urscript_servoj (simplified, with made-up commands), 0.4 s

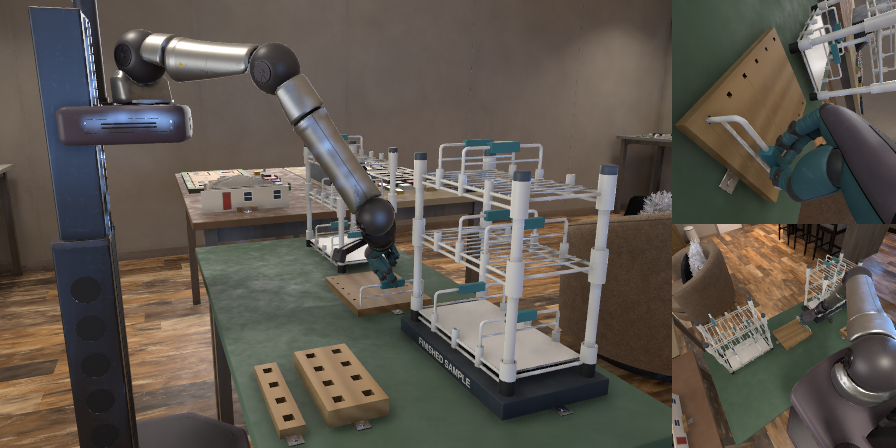R joints 45 96 11 50 -136 -54 1, 570 -234 69, 50 0 -87, 0 100 0, 8, tips 14 35 124, 23 58 126, 6 59 125, -9 40 62, -21 40 56. Torso joints 887. Base. Camera 83 -1282 481, 31 92 -23, 95 -32 -1
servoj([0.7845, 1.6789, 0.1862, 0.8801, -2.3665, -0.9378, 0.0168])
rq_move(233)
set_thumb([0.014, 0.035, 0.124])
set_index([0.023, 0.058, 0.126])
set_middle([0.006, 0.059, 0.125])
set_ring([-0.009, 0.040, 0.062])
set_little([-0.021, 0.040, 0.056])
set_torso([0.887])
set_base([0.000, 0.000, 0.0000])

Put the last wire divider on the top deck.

servoj([0.7892, 1.5999, 0.1828, 0.9629, -2.3557, -0.9317, 0.0155])
rq_move(255)
set_thumb([0.016, 0.044, 0.121])
set_index([0.023, 0.054, 0.124])
set_middle([0.006, 0.055, 0.124])
set_ring([-0.010, 0.040, 0.057])
set_little([-0.021, 0.041, 0.052])
